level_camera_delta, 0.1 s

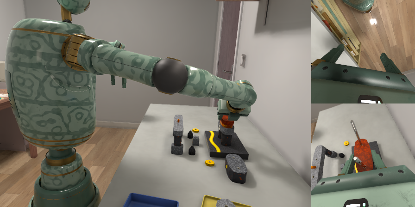R 301 285 854, 8 64 76, 99 0 -11, 48. L -215 239 1283, 0 100 0, -67 0 75, 110. Base. Camera 422, 1 26 96, 100 -2 0

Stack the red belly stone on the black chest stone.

R500497500500500500494 L500500500 B500500500
